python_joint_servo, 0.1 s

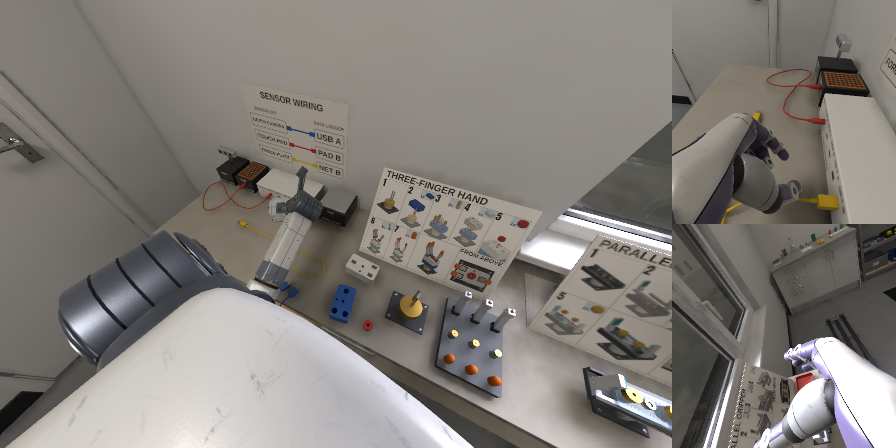R joints 11 147 17 141 -97 76 6, 430 -341 552, 86 -6 -50, -12 -99 -9, 96, tips 15 -12 123, 21 106 124, 4 106 125, -13 107 122, -28 104 102. L joints 0 12 17 108 -35 -91 116, 433 532 100, 51 34 -79, 58 -82 2, 15, tips 15 -26 124, 15 -68 126, 6 -43 74, -10 -41 65, -21 -39 59. Torso joints 759. Base. Head 39 51. Camera 109 47 685, 49 40 -77, 63 -78 0
right.servo_j([0.200, 2.559, 0.298, 2.460, -1.687, 1.318, 0.102])
right.gripper.move(0.096)
right.move_thumb(0.015, -0.012, 0.123)
right.move_index(0.021, 0.106, 0.124)
right.move_middle(0.004, 0.106, 0.125)
right.move_ring(-0.013, 0.107, 0.122)
right.move_little(-0.028, 0.104, 0.102)
left.servo_j([-0.003, 0.209, 0.300, 1.893, -0.604, -1.589, 2.024])
left.gripper.move(0.015)
left.move_thumb(0.015, -0.026, 0.124)
left.move_index(0.015, -0.068, 0.126)
left.move_middle(0.006, -0.043, 0.074)
left.move_ring(-0.010, -0.041, 0.065)
left.move_little(-0.021, -0.039, 0.059)
torso.move(0.759)
base.move(0.000, 0.000, 0.000)
head.move(0.677, 0.885)

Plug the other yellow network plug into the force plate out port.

right.servo_j([0.202, 2.558, 0.297, 2.464, -1.688, 1.318, 0.104])
left.servo_j([0.053, 0.210, 0.304, 1.817, -0.682, -1.686, 2.137])
left.gripper.move(0.016)
left.move_thumb(0.015, -0.025, 0.124)
left.move_middle(0.006, -0.044, 0.074)
left.move_ring(-0.010, -0.041, 0.066)
torso.move(0.760)
